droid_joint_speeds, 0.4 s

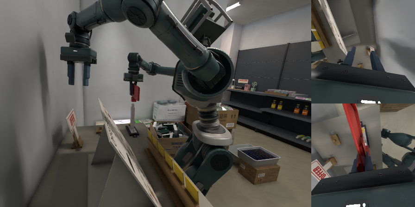R joints 93 31 -81 109 -84 99 -38, 401 -84 250, 0 1 -100, -89 -45 0, 10. L joints 127 36 -123 80 -65 91 -53, 520 266 327, 0 11 -99, 100 4 0, 44. Torso joints 416. Base. Camera 189 772 377, 8 -98 -20, -99 -9 7

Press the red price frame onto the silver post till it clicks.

[-0.02, 0.01, -0.01, 0.00, -0.02, -0.01, -0.02, 1.00, 0.00, 0.00, 0.00, 0.00, 0.00, 0.00, 0.00, 0.60, 0.000, 0.000, 0.000, 0.000]
